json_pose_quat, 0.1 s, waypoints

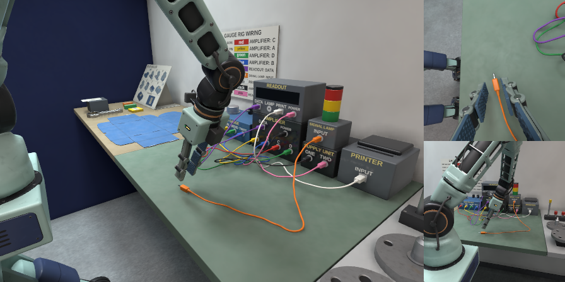R 403 -32 68, -10 43 -90, 98 20 -1, 28. Base. Camera 131 -537 355, 54 77 -35, 81 -58 -3
{"arm": {"position": [0.403, -0.032, 0.068], "rotation": [0.177, -0.616, -0.755, -0.139], "gripper": 0.028}, "base": [0.000, 0.000, 0.000]}

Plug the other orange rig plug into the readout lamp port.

{"arm": {"position": [0.403, -0.029, 0.034], "rotation": [0.177, -0.617, -0.754, -0.139]}}
